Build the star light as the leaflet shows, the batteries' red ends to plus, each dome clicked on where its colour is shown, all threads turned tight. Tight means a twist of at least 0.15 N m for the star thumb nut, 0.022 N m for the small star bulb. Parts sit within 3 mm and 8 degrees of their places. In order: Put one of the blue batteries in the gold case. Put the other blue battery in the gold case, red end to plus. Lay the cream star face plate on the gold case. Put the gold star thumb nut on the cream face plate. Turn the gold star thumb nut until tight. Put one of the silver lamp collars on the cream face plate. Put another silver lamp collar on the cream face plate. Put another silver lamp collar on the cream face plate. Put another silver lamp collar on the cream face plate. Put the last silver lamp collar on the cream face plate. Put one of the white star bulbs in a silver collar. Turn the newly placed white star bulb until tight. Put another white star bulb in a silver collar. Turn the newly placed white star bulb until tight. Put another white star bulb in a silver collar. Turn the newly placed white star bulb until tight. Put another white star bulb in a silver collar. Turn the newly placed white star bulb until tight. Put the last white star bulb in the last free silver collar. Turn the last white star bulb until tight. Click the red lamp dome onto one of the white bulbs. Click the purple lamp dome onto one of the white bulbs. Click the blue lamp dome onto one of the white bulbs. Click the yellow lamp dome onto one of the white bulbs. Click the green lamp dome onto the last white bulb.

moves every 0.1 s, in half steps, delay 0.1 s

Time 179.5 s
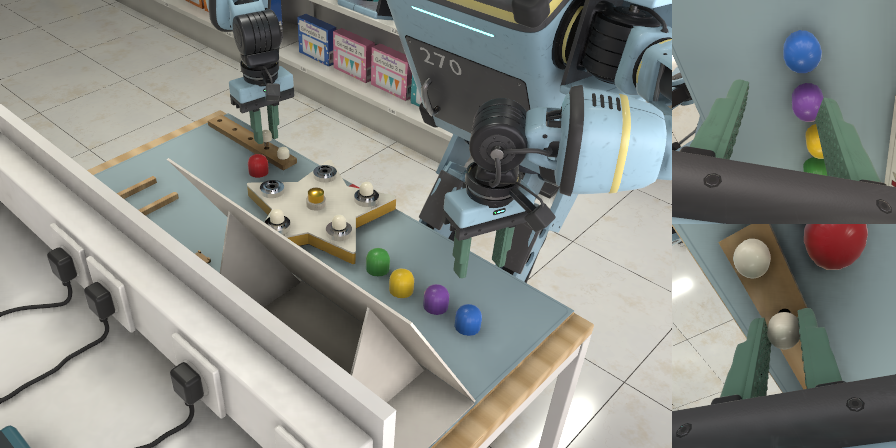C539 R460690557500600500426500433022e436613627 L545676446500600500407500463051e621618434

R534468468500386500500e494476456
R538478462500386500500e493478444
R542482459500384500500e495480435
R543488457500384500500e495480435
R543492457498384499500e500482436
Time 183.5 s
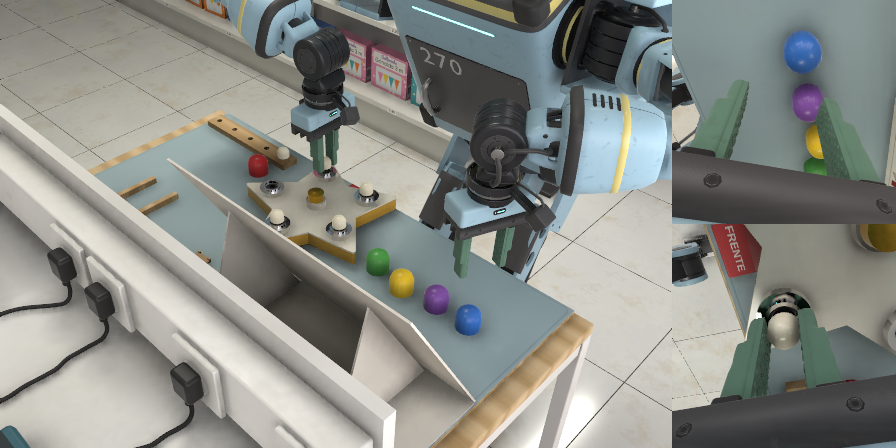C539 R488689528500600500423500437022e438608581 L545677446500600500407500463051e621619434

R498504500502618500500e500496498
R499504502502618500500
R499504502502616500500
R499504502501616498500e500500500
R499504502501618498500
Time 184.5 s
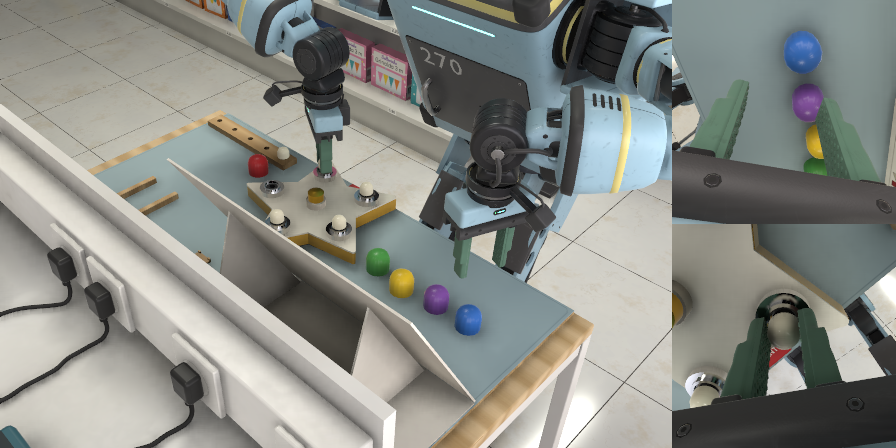C539 R488689528499600500491500600022e439607581 L545677446500600500407500463051e621618434

R500504500501570498500
R500504500502518500510
R500502500500458500507
R500498500500412500500
R500496500500390500500e499498502
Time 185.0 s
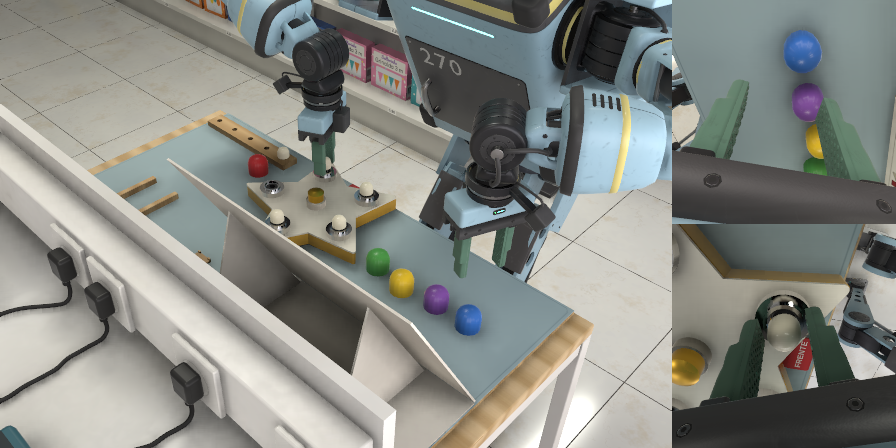C539 R488689528500600500529500596029e439607580 L545676446500600500407500463051e621619434

R500498500498382500500
R500498500498380500500
R500500500498380500500e498502500
R500500500498380500500
R500500500498380500500
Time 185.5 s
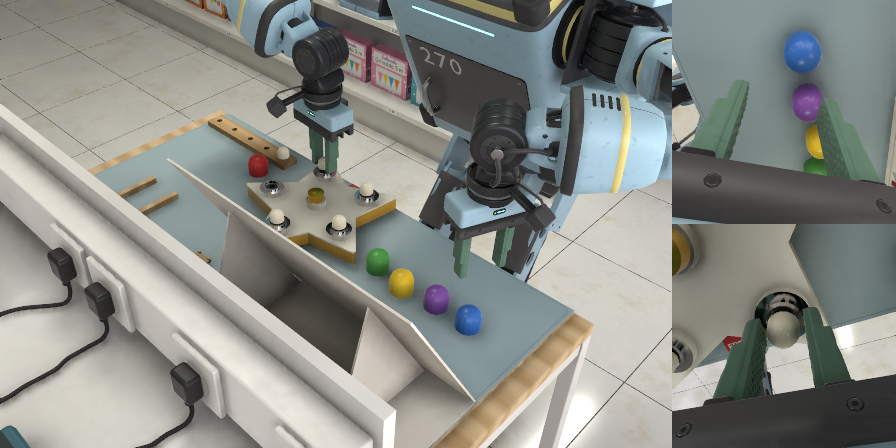C539 R488689528500600500422500563029e438608581 L545676446500600500407500463051e621618434

R500500500500380500500e498502500
R500500500500382500500
R500500500498382500500e500500500
R500500500498380500500
R500500500498380500500
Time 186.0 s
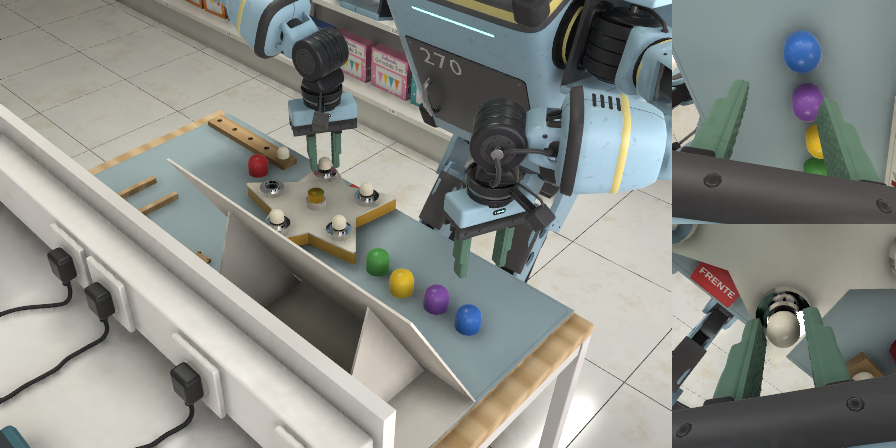C539 R488689528500600500405500468029e438609581 L545676446500600500407500463051e621619434

R500500500498380500500e500502500
R500500500498382500500
R500500500498382500500e499500502
R500500500500380500500
R500500500500380500500e501500498
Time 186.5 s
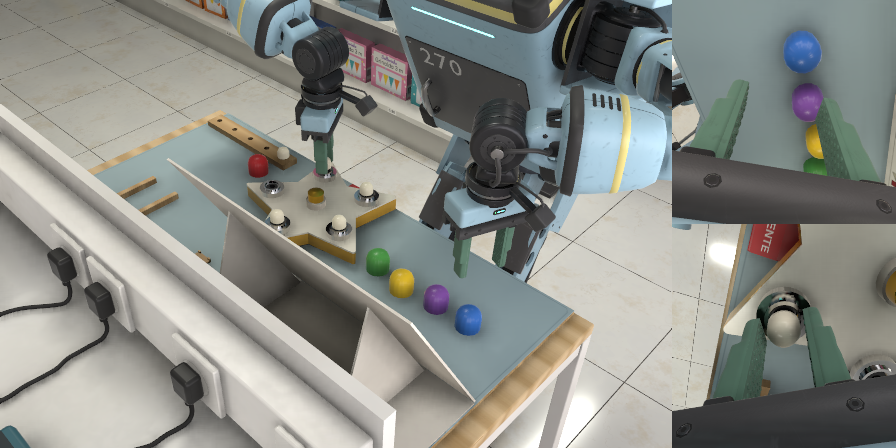C539 R488689528500600500487500401029e438609581 L545676446500600500407500463051e621619434

R500500500498380500500
R500500500498380500500
R500502502500380500500e498504500
R500500498498388500489
R500500500498426500500
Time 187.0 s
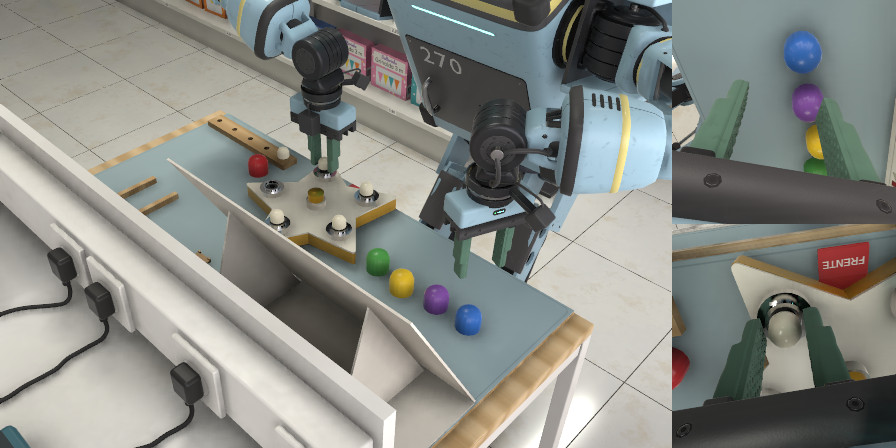C539 R488689528500600500589500454029e437611582 L545677446500600500407500463051e621619434

R500498500500472500500
hold
hold
hold
R498500500500550500500e500492502
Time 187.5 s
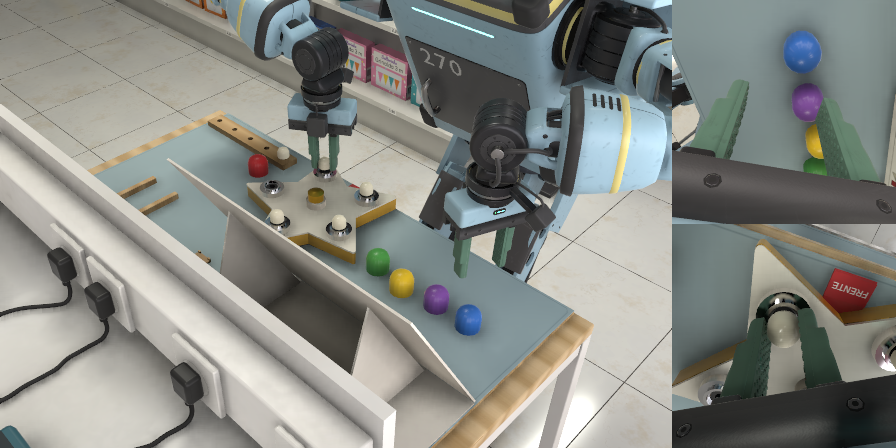C539 R488689528500600500597500475022e437611581 L545676446500600500407500463051e621619434

R498500500502598500500
R498500500502618500500
R498500500502620500500e503492497
R500500500502618500500
R500500500502620500500
